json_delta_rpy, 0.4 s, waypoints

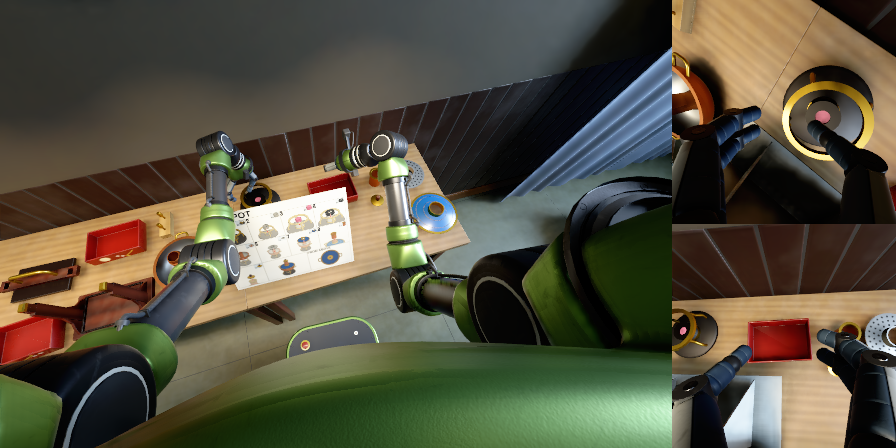R 622 -152 243, 57 7 -82, 12 -99 0, 71, tips 0 -45 145, 12 44 146, -12 44 146. L 669 211 127, -13 29 -95, 50 -81 -31, 51, tips 0 35 145, 12 -33 147, -12 -34 147. Base. Camera 97 -14 907, 43 -10 -90, -22 -98 0

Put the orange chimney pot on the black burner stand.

{"right": {"position": {"x": -0.3, "y": 0.8, "z": 0.3}, "rotation": {"roll": -0.1, "pitch": 0.0, "yaw": 0.0}, "thumb": {"thumb_x": 0.0, "thumb_y": -0.8, "thumb_z": -0.1}, "index": {"index_x": 0.0, "index_y": 0.3, "index_z": 0.0}, "middle": {"middle_x": 0.0, "middle_y": 0.4, "middle_z": 0.0}}, "left": {"position": {"x": -68.8, "y": 149.8, "z": 39.2}, "rotation": {"roll": 3.2, "pitch": -17.4, "yaw": 11.3}, "grip": 0.51, "thumb": {"thumb_x": 0.0, "thumb_y": 6.0, "thumb_z": -0.1}, "index": {"index_x": 0.0, "index_y": -6.7, "index_z": -0.2}, "middle": {"middle_x": 0.0, "middle_y": -6.5, "middle_z": -0.2}}}
